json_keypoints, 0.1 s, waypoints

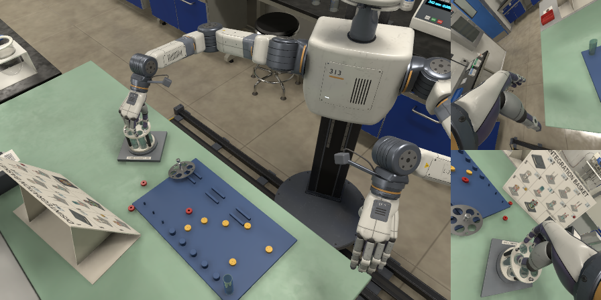R 352 -647 120, 3 -1 -100, 99 -10 3, 21, tips 15 22 124, 16 72 125, 6 43 74, -10 40 66, -21 39 60. L 608 112 230, 0 0 -100, -100 0 0, 96, tips 15 12 123, 21 -106 124, 4 -106 125, -13 -107 122, -28 -104 102. Base. Camera 1084 14 1008, -61 -28 -74, -37 93 -6
{"right": {"points": [348.8, -646.0, 240.4, 332.2, -645.0, 119.9, 372.6, -649.0, 121.1], "thumb": [15.2, 22.2, 124.4], "index": [15.6, 72.0, 125.3], "middle": [6.4, 43.5, 74.1], "ring": [-9.8, 40.0, 65.9], "little": [-21.5, 38.9, 59.6]}, "left": {"points": [608.4, 111.9, 350.0, 550.3, 111.8, 230.0, 666.3, 111.9, 229.9], "thumb": [15.1, 12.0, 123.1], "index": [21.1, -105.7, 124.2], "middle": [4.0, -106.2, 125.3], "ring": [-12.5, -106.9, 121.5], "little": [-28.1, -104.4, 102.2]}, "base": [0.0, 0.0, 0.000]}

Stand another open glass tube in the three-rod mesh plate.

{"right": {"points": [346.3, -643.4, 240.4, 329.3, -642.3, 119.8, 370.6, -646.4, 121.1], "thumb": [15.0, 21.6, 124.3], "index": [15.4, 71.3, 125.4], "middle": [6.4, 43.6, 73.6], "ring": [-10.0, 39.9, 65.1], "little": [-20.8, 38.8, 59.1]}, "left": {"points": [608.4, 112.0, 349.9, 550.3, 111.9, 230.0, 666.3, 112.0, 229.9]}}
